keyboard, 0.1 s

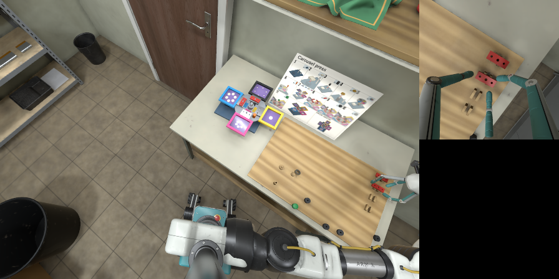R 832 914 99, 0 100 0, 81 0 -58, 56, tips 0 -50 200, 23 14 199, -23 14 199. Base. Camera 958, -1 93 36, 100 1 0

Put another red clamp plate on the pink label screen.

> f4
